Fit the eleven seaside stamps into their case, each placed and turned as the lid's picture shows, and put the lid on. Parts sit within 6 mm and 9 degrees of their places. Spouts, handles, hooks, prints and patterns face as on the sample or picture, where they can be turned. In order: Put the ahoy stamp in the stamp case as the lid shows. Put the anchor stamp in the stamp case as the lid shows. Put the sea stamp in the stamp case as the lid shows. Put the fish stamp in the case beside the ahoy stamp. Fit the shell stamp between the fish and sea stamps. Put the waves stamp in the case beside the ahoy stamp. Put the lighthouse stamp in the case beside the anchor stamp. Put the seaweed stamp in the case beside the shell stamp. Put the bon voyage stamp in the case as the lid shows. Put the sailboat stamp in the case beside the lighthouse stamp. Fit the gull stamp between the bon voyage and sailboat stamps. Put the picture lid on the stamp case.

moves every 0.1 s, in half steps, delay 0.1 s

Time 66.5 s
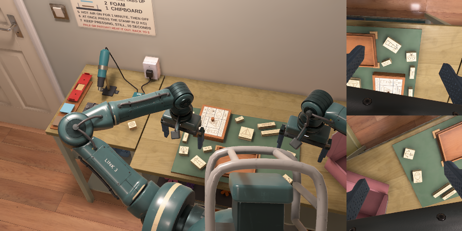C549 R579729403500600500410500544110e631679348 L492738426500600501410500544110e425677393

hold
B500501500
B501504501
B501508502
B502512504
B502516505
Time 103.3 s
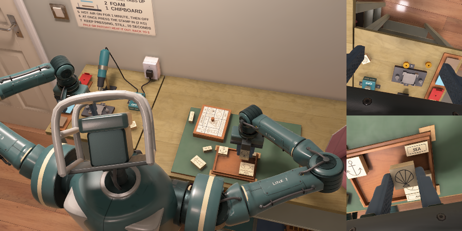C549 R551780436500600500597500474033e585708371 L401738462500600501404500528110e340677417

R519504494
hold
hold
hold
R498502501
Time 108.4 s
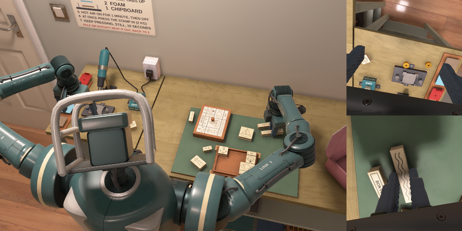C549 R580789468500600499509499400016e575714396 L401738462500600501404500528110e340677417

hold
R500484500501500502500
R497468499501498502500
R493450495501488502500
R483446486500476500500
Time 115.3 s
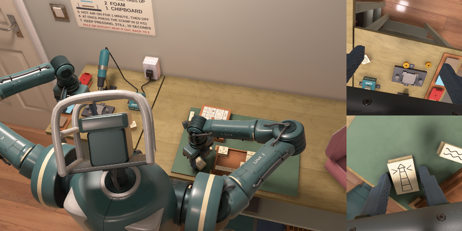C549 R504789436500600500575500567043e569710404 L401738462500600501404500528110e340677417

hold
hold
hold
hold
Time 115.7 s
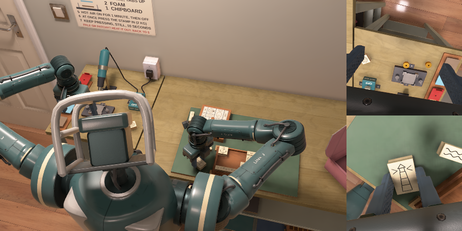C549 R504789436500600500574500567033e569710404 L401738462500600501404500528110e340677417

hold
R500484500
R500466500
R506452499500510500500
R515448498498522501500
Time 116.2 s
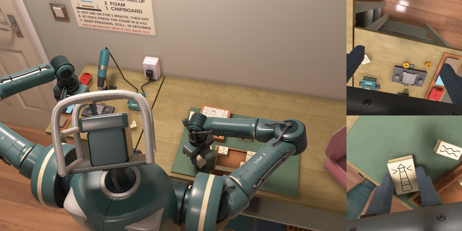C549 R505783436500600501576500565033e570707403 L401738462500600501404500528110e340677417

R532462500498542501500
R548482500500560500500
R559498499499574498500e528496459
R561502498499580498500e527498458
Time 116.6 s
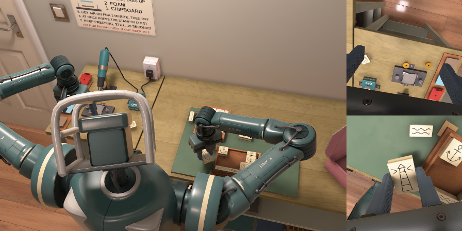C549 R514778436500600500596500530033e575705395 L401738462500600501404500528110e340677417

R559506499500578500500e526502456
R555510499500572500500
R539508501500552500500
R522508499500532500500
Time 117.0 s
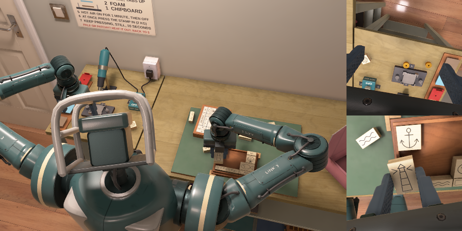C549 R525780436499600500598501480033e580706387 L401738462500600501404500528110e340677417

R511504499500516500500
hold
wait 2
R500502500
R500506500
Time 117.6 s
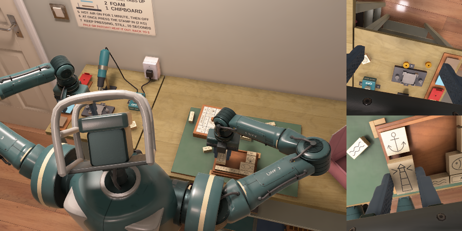C549 R526780436499600500596501473033e580707386 L401738462500600501404500528110e340677417

R500510500
R500512500
R500512500
R500512500
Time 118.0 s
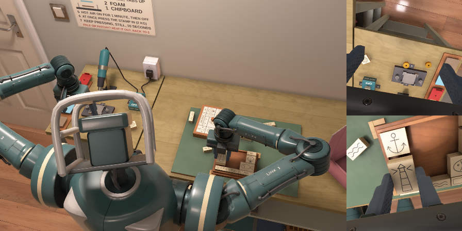C549 R526782436499600500596501473033e580708386 L401738462500600501404500528110e340677417

R500512500
R500512500
R498510501
R498510501
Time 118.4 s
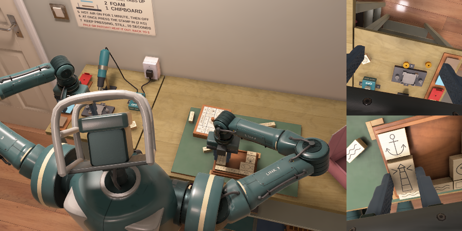C549 R526785436499600500596501473033e580709387 L401738462500600501404500528110e340677417

R498510501
hold
R500502500
hold
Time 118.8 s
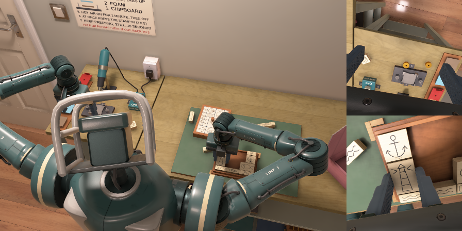C549 R526786436499600500596501473033e580709387 L401738462500600501404500528110e340677417

hold
R500500500502500499510
R500500500502500499505
hold
hold
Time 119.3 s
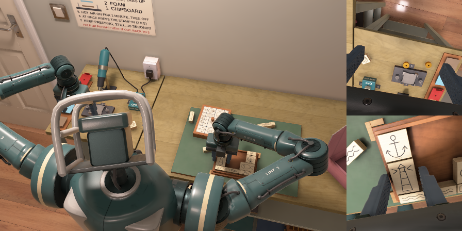C549 R526786436500600501596500473038e580709387 L401738462500600501404500528110e340677417

hold
hold
R500486500497500499500
R497470502
R489458513500490500500
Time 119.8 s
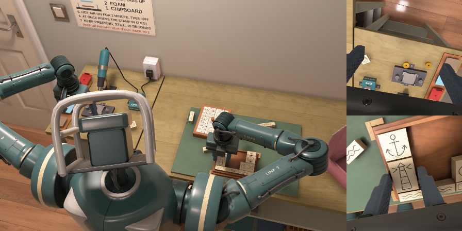C549 R526782436500600499597500474038e580708387 L401738462500600501404500528110e340677417

R477458529500474500505
R460482552500454500500e464486559
R447508569500442500500e450498578
R454518560500448500500e453506568
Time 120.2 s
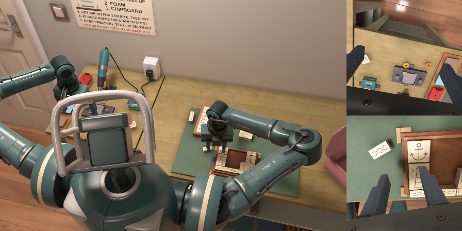C549 R518779446500600499600500502043e573706398 L401738462500600501404500528110e340677417

R466514542500464500500e469510543
R484506520501482502500e482504521
hold
hold
